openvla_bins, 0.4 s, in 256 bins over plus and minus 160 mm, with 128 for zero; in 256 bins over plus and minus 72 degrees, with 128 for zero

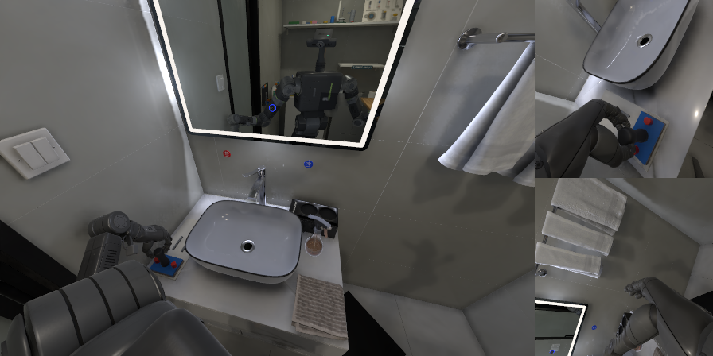R 523 236 200, -50 -58 64, 78 1 62, 96, tips 15 -12 123, 21 106 124, 4 106 125, -13 107 122, -28 104 102. L -413 281 679, -18 85 50, -64 28 -71, 26, tips 16 -25 124, 24 -66 126, 6 -65 125, -10 -43 56, -22 -42 51. Base. Head 35 36. Camera 1440, -1 -80 -60

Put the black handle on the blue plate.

128 128 128 128 128 128 255 128 128 128 128 128 128 128 128 128 128 128 128 128 128 128 127 127 128 128 129 129 83 127 140 130 128 120 130 128 122 129 128 128 128 128 128 128 128 128 128 128 128
